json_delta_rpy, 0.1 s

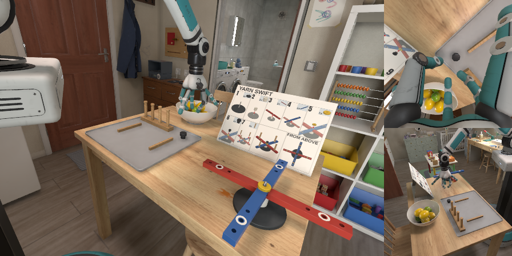R 629 194 923, 1 0 -100, -25 97 0, 41, tips 0 -29 146, 112 -37 130, 17 23 146, -17 23 146, -112 -37 130. Base. Camera 198 -474 1175, 50 77 -40, 85 -51 8

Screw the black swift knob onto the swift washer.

{"arm": {"position": {"x": -3.9, "y": 12.2, "z": -4.1}, "rotation": {"roll": 0.1, "pitch": -0.1, "yaw": -3.1}, "grip": 0.27}}
